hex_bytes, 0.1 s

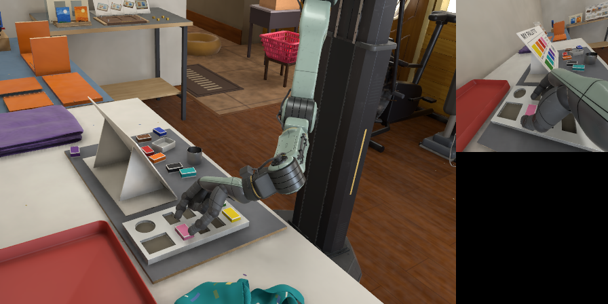R -58 631 817, -61 67 -42, -56 0 83, 30, tips 20 23 149, 19 90 150, 8 54 76, -14 52 67. Base. Camera 689, 3 47 88, 100 -6 0

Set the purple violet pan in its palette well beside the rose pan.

8258757728327D67D9BBF80080080080080080080080480D80080380C800800800
